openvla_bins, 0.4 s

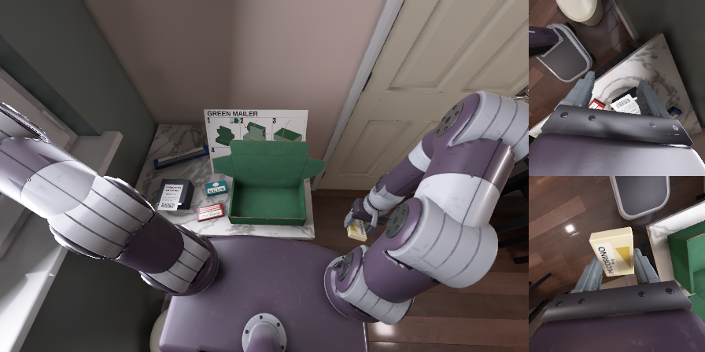R 314 168 721, -8 62 78, -97 -23 9, 55. L -444 160 701, -4 53 84, -66 -65 38, 75. Base. Camera 1642, 0 -51 -86

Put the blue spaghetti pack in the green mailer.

110 122 133 133 105 103 121 135 93 157 133 133 138 203 128 128 128
